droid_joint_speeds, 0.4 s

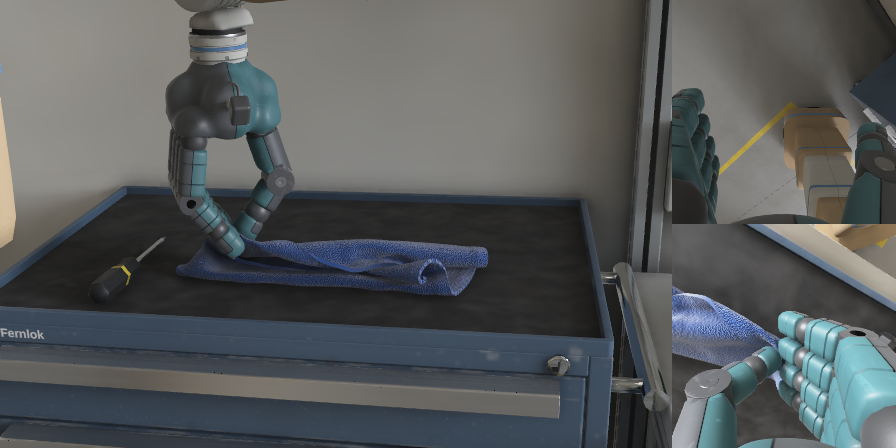R joints -16 71 115 66 -84 -52, 305 -500 77, 0 0 -100, 32 95 0, 0, tips 0 -16 180, 43 5 183, 14 5 183, -14 5 183, -43 5 183. L joints 49 13 57 15 -104 97, 652 241 98, 0 0 -100, 0 -100 0, 156, tips 0 97 180, 43 -93 183, 14 -93 183, -14 -93 183, -43 -93 183. Torso joints 728. Camera -586 -41 407, 79 -53 -32, -56 -82 -3

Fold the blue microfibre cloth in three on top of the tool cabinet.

[0.34, -0.18, -0.37, -0.08, -0.22, -0.20, 1.00, 0.000, 0.000, 0.000, 0.000, 0.000, 0.000, 0.000, 0.000, 0.000, 0.000, 0.000, 0.000, 0.000, 0.000, 0.000, 0.00, 0.00, 0.00, 0.00, 0.00, 0.00, 0.00, 0.000, 0.000, 0.000, 0.000, 0.000, 0.000, 0.000, 0.000, 0.000, 0.000, 0.000, 0.000, 0.000, 0.000, 0.000, 0.000]
